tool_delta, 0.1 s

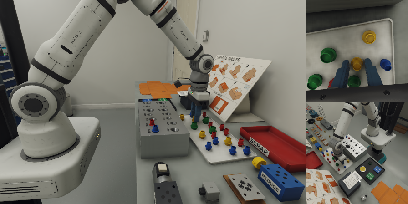R 183 284 599, -1 100 0, -12 0 99, 29. Base. Camera 1114, 0 34 94, 100 -1 0

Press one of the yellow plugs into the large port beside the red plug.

R500500500500500500471
